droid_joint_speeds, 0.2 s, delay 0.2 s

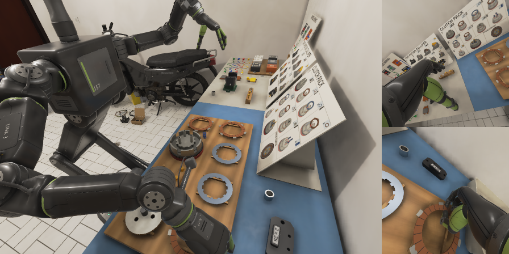R joints 55 54 -55 77 -131 58 -145, 606 -410 27, 1 -1 -100, 98 -22 1, 0, tips 17 35 105, 19 57 107, 6 44 68, -9 40 60, -21 40 54. L joints 91 58 -55 105 73 -98 40, 496 291 317, 0 0 -100, -100 0 0, 96, tips 15 12 123, 21 -106 124, 4 -106 125, -13 -107 122, -28 -104 102. Torso joints 375. Base. Camera 624 -566 505, -23 77 -60, 97 24 -7

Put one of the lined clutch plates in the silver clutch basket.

[0.03, 0.01, 0.01, 0.01, 0.02, 0.03, -0.02, 1.00, 0.000, 0.000, 0.000, 0.000, 0.000, 0.000, 0.000, 0.005, -0.014, 0.000, 0.000, 0.000, -0.002, 0.005, -0.009, 0.00, 0.00, 0.00, 0.00, 0.00, 0.00, 0.00, 0.00, 0.000, 0.000, 0.000, 0.000, 0.000, 0.000, 0.000, 0.000, 0.000, 0.000, 0.000, 0.000, 0.000, 0.000, 0.000, 0.000, 0.000, 0.000, 0.00]
